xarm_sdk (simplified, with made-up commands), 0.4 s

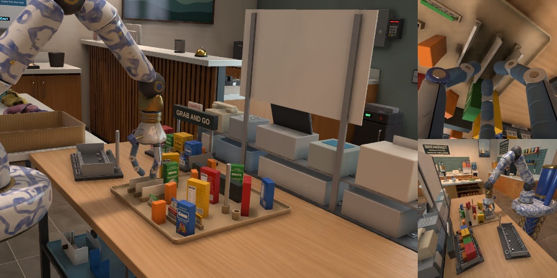R 501 -3 75, 0 0 -100, 0 100 0, 22, tips 0 -19 147, 17 10 146, -17 10 146. Base. Camera -60 -1055 491, 57 78 -25, 81 -58 5
arm.set_servo_cartesian([500.7, -2.8, 74.7, 179.7, -0.3, 179.9])
arm.set_gripper_position(134)
arm.move_thumb(0.0, -19.0, 146.6)
arm.move_index(16.5, 9.7, 146.2)
arm.move_middle(-16.8, 9.7, 146.4)
base.move(0.0, 0.0, 0.0)

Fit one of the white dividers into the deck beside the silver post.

arm.set_servo_cartesian([502.1, -1.8, 49.0, 179.7, -0.3, 179.9])
arm.move_thumb(0.0, -19.6, 145.9)
arm.move_index(16.3, 9.7, 146.3)
arm.move_middle(-16.9, 9.7, 146.4)
